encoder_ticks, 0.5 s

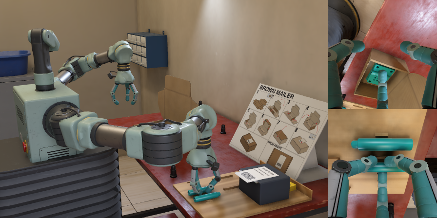R joints 101 71 -103 115 -121 105 47, 409 -385 26, 0 0 -100, -81 59 0, 19, tips 0 -19 145, 13 5 144, -17 10 146. L joints 105 57 -82 108 -127 136 59, 440 310 170, 0 0 -100, 55 83 0, 67, tips 0 41 144, 36 -20 144, -36 -20 144. Torso joints 181. Base. Camera -209 -1326 604, 44 86 -26, 88 -47 -3
3202,2861,879,3359,675,3239,2579,19,0,-19,145,13,5,144,-17,10,146,3245,2693,1116,3274,609,3596,2721,67,0,41,144,36,-20,144,-36,-20,144,181,0,0,2048

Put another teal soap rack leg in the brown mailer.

3249,2858,890,3354,683,3301,2546,3,0,-15,143,7,4,141,-8,5,142,3245,2694,1116,3274,609,3596,2721,67,0,41,144,36,-20,144,-36,-20,144,181,0,0,2048
